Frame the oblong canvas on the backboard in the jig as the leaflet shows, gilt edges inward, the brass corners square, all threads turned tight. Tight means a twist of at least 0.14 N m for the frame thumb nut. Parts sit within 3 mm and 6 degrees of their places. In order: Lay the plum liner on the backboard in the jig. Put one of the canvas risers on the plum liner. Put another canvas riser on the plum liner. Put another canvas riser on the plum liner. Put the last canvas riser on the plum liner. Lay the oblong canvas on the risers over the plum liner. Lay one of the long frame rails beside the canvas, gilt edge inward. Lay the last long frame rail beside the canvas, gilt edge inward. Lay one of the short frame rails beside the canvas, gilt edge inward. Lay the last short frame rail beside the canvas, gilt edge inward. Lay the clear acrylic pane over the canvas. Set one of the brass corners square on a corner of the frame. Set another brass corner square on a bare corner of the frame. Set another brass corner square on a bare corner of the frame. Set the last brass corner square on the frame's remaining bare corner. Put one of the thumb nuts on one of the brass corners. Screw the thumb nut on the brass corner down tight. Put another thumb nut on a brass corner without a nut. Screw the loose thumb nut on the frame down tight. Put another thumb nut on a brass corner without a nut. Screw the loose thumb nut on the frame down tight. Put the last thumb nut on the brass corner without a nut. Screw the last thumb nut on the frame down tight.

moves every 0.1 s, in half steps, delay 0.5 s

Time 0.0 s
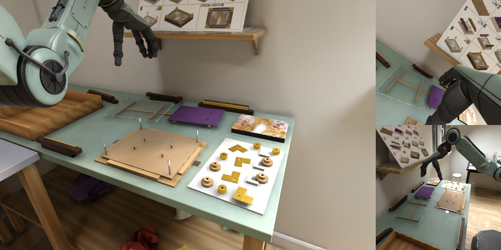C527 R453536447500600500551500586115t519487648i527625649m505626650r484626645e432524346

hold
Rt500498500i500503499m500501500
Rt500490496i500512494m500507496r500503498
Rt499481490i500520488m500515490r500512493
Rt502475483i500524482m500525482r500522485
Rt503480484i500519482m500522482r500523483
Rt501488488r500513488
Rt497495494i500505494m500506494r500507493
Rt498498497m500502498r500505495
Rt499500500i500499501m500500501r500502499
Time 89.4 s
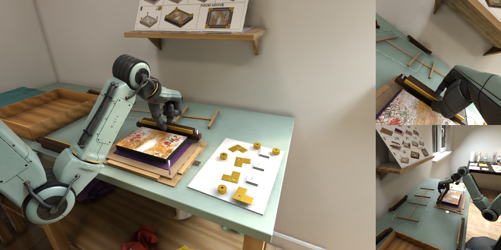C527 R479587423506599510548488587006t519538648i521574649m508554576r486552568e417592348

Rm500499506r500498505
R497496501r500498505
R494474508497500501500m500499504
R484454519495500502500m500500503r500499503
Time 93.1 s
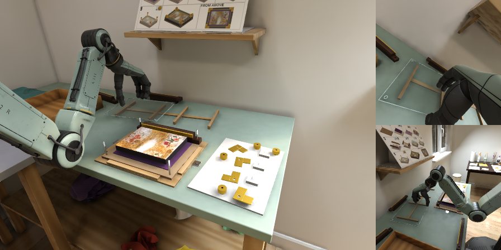C527 R437579471500600500554500584068t520510648i527597650m505596650r484594645e408580384

R434498574t500505499i500493499m500496499
R434498574503502499500t500501500i500499500m500499500
R434500574503504499500t500501500
R434500574t500507499i500497500m500499500
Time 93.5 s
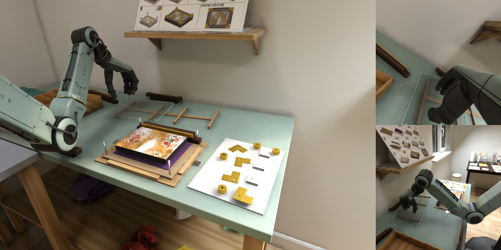C527 R423579488500600499556501583044t520523648i527587650m505586650r484586646e401573394

R435500575502502501500t500500501i501500500m500500501
R436502573502504501500t500502500i500499500m500499500
R443506565t499498501i500503501m500501501
R449512557503502499500m500501500
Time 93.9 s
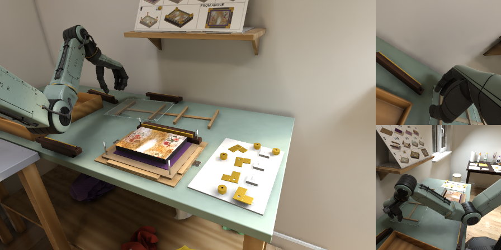C527 R408579505500600499558501581036t520527648i527583649m505583649r484584645e394563405

R461520546i500501500
R476532530
R487530516
hold
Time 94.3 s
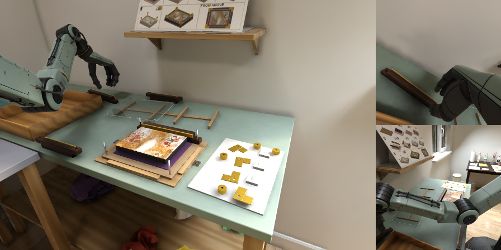C527 R395579519500600499560501580034t520529648i527582650m505583650r484584645e388553413

R504502502502502501500
hold
hold
hold
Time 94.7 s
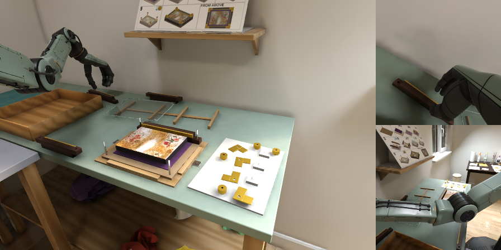C527 R386584529500600499561501579036t519529649i527583650m505584650r484584645e383541419

hold
R500502500
R499518497
R499534497
